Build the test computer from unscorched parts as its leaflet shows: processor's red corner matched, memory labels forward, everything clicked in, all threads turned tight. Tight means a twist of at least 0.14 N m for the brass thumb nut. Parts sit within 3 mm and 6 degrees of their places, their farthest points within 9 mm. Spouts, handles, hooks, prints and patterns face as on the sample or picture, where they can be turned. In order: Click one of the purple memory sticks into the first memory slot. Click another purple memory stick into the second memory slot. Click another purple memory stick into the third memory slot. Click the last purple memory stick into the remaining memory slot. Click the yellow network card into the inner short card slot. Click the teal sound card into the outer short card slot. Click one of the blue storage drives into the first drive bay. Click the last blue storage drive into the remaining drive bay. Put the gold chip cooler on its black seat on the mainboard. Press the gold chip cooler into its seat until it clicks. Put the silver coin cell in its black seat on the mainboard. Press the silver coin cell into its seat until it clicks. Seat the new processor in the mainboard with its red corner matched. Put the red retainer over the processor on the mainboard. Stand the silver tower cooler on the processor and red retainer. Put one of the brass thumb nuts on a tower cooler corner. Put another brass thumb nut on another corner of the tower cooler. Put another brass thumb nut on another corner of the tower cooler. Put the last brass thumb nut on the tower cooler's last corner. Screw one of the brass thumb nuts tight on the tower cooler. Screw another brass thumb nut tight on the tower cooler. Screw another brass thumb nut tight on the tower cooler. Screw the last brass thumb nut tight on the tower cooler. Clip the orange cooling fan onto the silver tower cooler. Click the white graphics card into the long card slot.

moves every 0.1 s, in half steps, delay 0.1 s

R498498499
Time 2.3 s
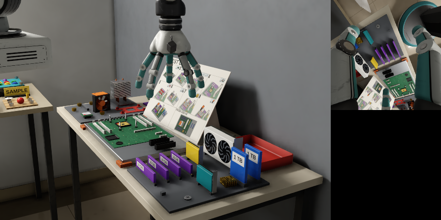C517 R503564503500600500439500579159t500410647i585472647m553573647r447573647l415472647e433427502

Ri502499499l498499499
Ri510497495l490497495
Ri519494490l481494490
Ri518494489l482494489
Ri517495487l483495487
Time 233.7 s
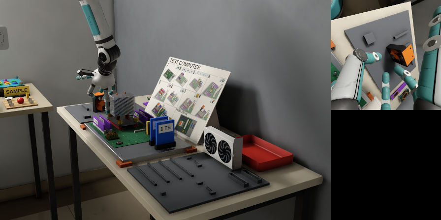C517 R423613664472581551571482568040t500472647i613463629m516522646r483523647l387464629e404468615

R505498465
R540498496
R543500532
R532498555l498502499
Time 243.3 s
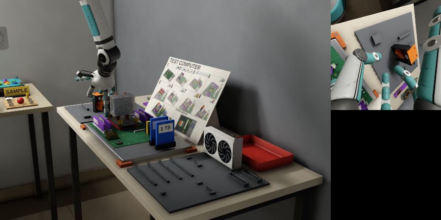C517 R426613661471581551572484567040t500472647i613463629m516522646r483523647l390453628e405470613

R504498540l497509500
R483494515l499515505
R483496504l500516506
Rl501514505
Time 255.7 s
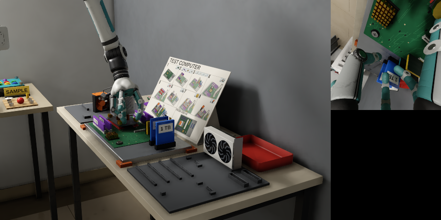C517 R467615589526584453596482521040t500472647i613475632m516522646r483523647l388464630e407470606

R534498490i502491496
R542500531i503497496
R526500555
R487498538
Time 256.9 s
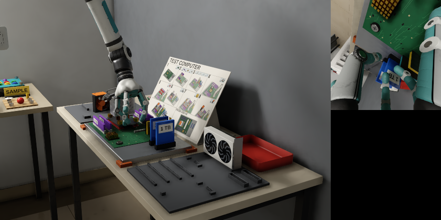C517 R472615591526585454596484524040t500472647i610464632m516522646r483523647l388464630e409473606

R454496503
R454496465i503499498
R467500442i500496499
R497500452i499490498
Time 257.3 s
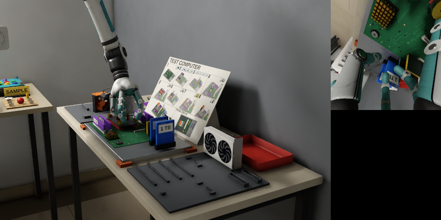C517 R465615587526584453596482521040t500472647i611471632m516522646r483523647l388464630e408469604

R535498488i502491496
R543498532i502497497
R526500555i501499499
R487498538
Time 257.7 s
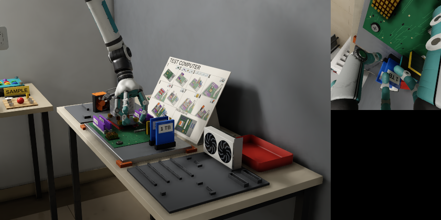C517 R472615591526585454596484524040t500472647i613463629m516522646r483523647l388464630e408472606

R454498503
R454496465
R467500442i501496499
R498502454i499488499
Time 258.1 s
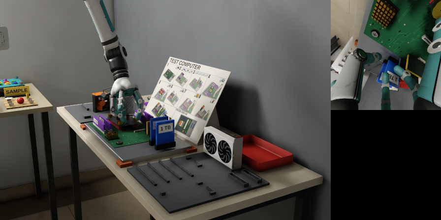C517 R466615587526584453596482521040t500472647i613473631m516522646r483523647l388464630e408469604

R530500488i500489497
R542498529i500497499
R526500555
R487498538
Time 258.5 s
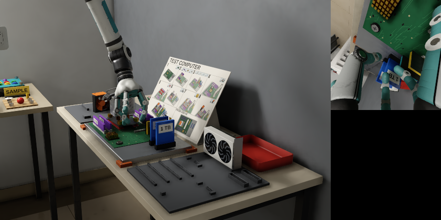C517 R472615591526585454596484523040t500472647i613463629m516522646r483523647l388464630e409472606

R456498502i500501500
R454496465
R465498441i501496499
R497500452i498488500
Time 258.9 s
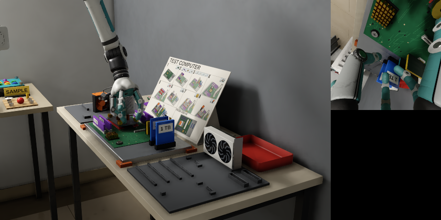C517 R466615587526584453596482521040t500472647i612472631m516522646r483523647l388464630e408469604

R532500489i501489497
R543500532i500497499
R526500555
R487498538i500501500
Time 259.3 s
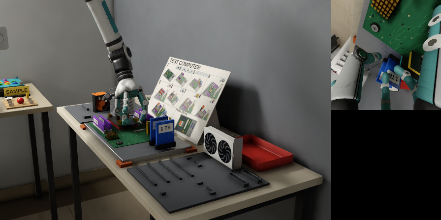C517 R472615589526585454596484523040t500472647i612462629m516522646r483523647l388464630e409472604

R454498502
R454496465
R465498441i501497499
R491500456i499488499
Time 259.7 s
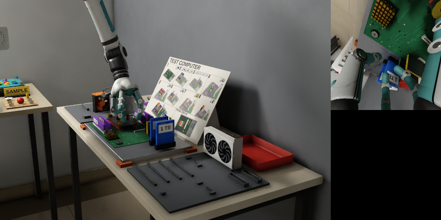C517 R466615587526584453596482521040t500472647i612472631m516522646r483523647l388464630e408469604

R521500491i501489497
R526500506i500497499
R509500504
Ri500501500
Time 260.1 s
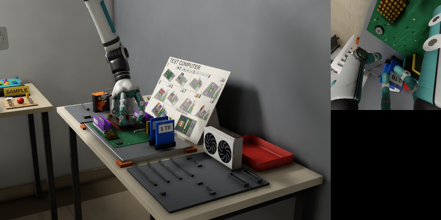C517 R469615586526585453596484524040t500472647i613463629m516522646r483523647l388464630e408471603

hold
R501498503
R516498525
R521498545
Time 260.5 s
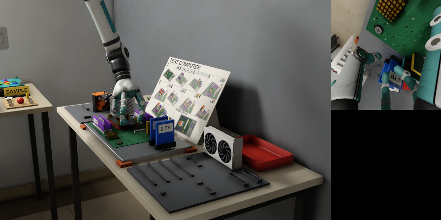C517 R470615588526585454596484524040t500472647i613463629m516522646r483523647l388464630e408471605

R492498531
R458498503
R454496465
R465498441i501496499
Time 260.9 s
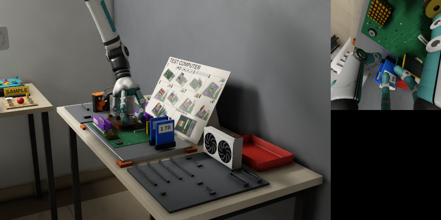C517 R468615592526585454596483523040t500472647i613472631m516522646r483523647l388464630e407471607

R497500454i499488499
R534500490i501491497
R543500532i500498499
R526500555
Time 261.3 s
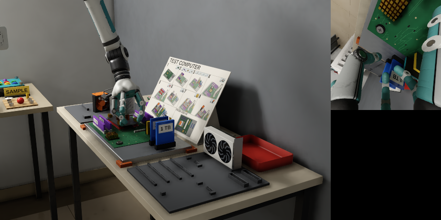C517 R471615587526585454596484523040t500472647i611463631m516522646r483523647l388464630e409472604

R487498538i503500497
R454498502i504499496
R454496465i504499496
R467498442i502496497
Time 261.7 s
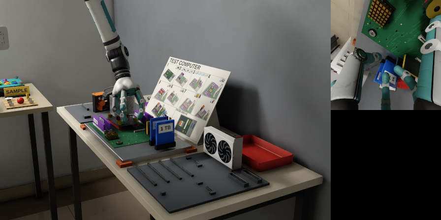C517 R467615590526584453596482522040t500472647i612475632m516522646r483523647l388464630e407470606

R499498452i501488496
R538498491i503492495
R543500532i504496495
R526500555
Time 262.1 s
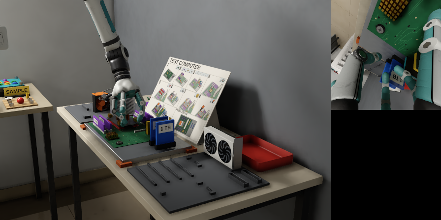C517 R471615587526585454596484523040t500472647i608464633m516522646r483523647l388464630e409472604

R487498538i502500498
R454498503
R454496465
R467498442i504495495
